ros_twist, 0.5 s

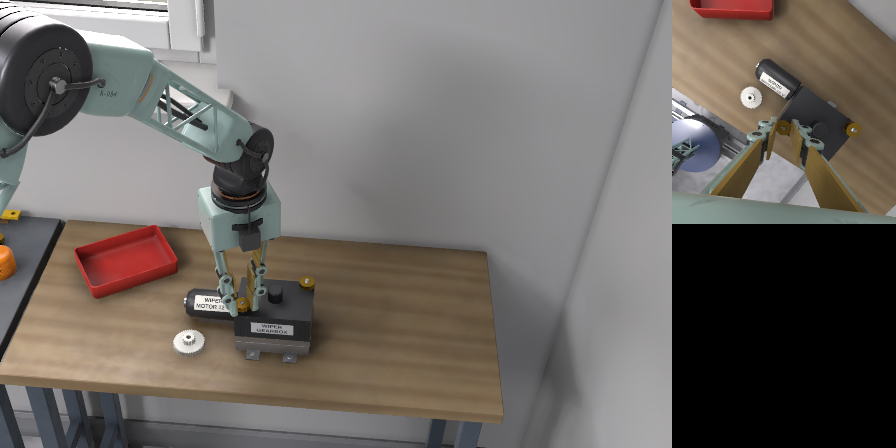R 776 -422 126, 0 0 -100, 45 -89 0, 26. Camera -290 -601 1237, 76 1 -65, 6 -100 5

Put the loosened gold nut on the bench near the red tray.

twist: {linear: {x: 0.000, y: 0.000, z: 0.002}, angular: {x: 0.00, y: 0.00, z: 1.56}}
gripper: {position: 0.000}
